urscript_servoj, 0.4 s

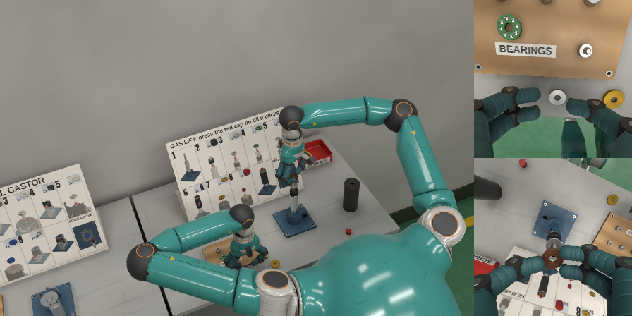R joints 141 45 -86 89 -63 91 138, 483 -10 209, 0 -1 -100, -43 90 -1, 16, tips 0 -18 129, 12 15 131, -12 14 130. L joints 105 83 -78 139 -89 80 -10, 359 209 28, -1 0 -100, 0 -100 0, 27, tips 0 23 129, 12 -21 131, -12 -21 131. Torso joints 373. Base. Camera -588 490 1404, 70 -21 -68, -36 -93 -8
servoj([2.4614, 0.7938, -1.5054, 1.5598, -1.1056, 1.5894, 2.4051]) # right
rq_move(222) # right
set_thumb([0.000, -0.018, 0.129]) # right
set_index([0.012, 0.015, 0.131]) # right
set_middle([-0.012, 0.014, 0.130]) # right
servoj([1.8342, 1.4534, -1.3533, 2.4295, -1.5449, 1.3940, -0.1714]) # left
rq_move(200) # left
set_thumb([0.000, 0.023, 0.129]) # left
set_index([0.012, -0.021, 0.131]) # left
set_middle([-0.012, -0.021, 0.131]) # left
set_torso([0.373])
set_base([0.000, 0.000, 0.0000])

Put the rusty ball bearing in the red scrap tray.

servoj([2.4578, 0.8922, -1.5305, 1.5671, -1.1467, 1.5806, 2.3193]) # right
rq_move(252) # right
set_thumb([0.000, -0.014, 0.128]) # right
set_index([0.012, 0.010, 0.129]) # right
set_middle([-0.012, 0.010, 0.128]) # right
servoj([1.8369, 1.5110, -1.3230, 2.1947, -1.4620, 1.4300, -0.4638]) # left
